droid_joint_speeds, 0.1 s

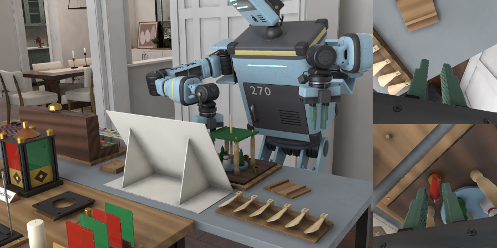R joints 100 36 -90 120 77 -89 24, 394 -123 84, 0 0 -100, -87 50 0, 22. L joints 144 62 -116 112 -76 86 -89, 451 330 232, 0 0 -100, -70 71 0, 20. Torso joints 437. Base. Camera 1658 789 551, -76 -61 -24, -62 78 -4

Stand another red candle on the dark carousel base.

[0.13, 0.04, 0.13, 0.09, 0.20, -0.14, 0.03, 0.69, 0.00, 0.00, 0.00, 0.00, 0.00, 0.00, 0.00, 0.82, 0.000, 0.000, 0.000, 0.00]
